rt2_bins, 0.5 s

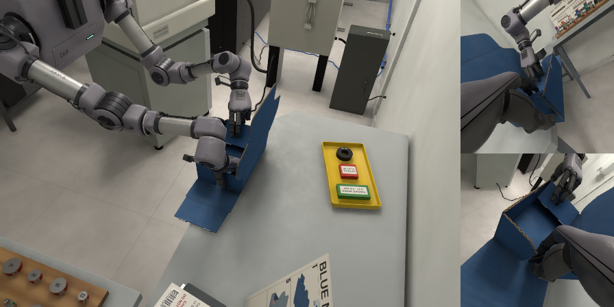R 664 -100 822, 11 -13 -99, -1 99 -13, 14, tips 16 41 123, 21 53 125, 5 86 126, -14 81 122, -32 66 111. L 595 130 850, 14 -28 -95, -40 86 -32, 67, tips 32 -21 124, 26 -102 125, 5 -105 125, -11 -38 61, -27 -37 57. Base. Camera 982 -754 1695, -29 64 -71, 91 42 1

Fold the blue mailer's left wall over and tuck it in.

0 128 128 128 128 128 128 254 128 128 128 128 128 128 128 128 128 128 128 128 128 128 128 141 116 132 184 153 90 122 129 123 127 128 130 129 128 132 128 128 128 127 128 128 127 128 128 128
